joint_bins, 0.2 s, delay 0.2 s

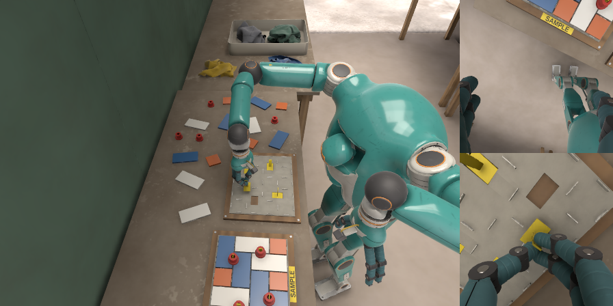R joints 93 51 -81 99 97 -81 47, 448 -107 73, -7 3 -100, 94 35 -6, 0, tips 0 -6 145, 12 5 146, -12 3 146. L joints 83 101 -43 121 -62 105 -43, 322 346 285, 0 0 -100, 0 -100 0, 126, tips 0 75 145, 12 -74 147, -12 -74 147. Torso joints 475. Base. Camera 677 599 995, -17 -67 -72, -95 29 -5

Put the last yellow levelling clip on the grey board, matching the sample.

132 119 126 122 130 129 134 0 128 128 128 128 128 128 128 128 128 128 128 128 128 128 128 128 255 128 128 128 128 128 128 128 128 128 128 128 128 128
